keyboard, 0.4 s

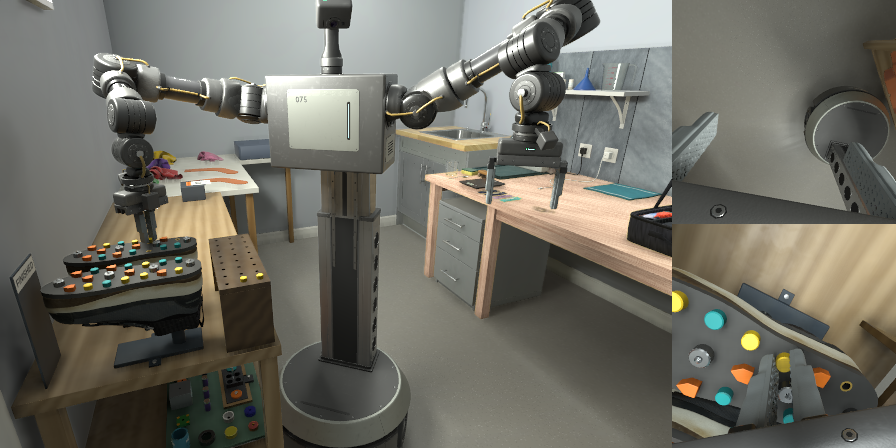R -466 366 927, 0 100 0, 49 0 87, 12. L 373 242 792, 0 100 0, -95 0 33, 110. Base. Camera 569, 0 34 94, 100 1 0

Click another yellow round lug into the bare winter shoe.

R> f2 w1 x12
